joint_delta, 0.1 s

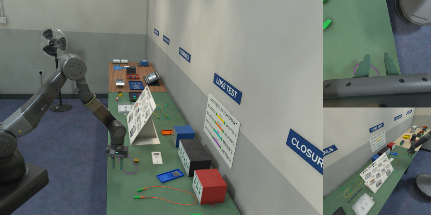R joints 40 53 89 0 38 120, 398 -370 85, 0 0 -100, -34 94 0, 30. Torso joints 544. Base. Camera -604 -952 923, 87 31 -39, 36 -93 6

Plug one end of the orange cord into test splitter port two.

B502501497
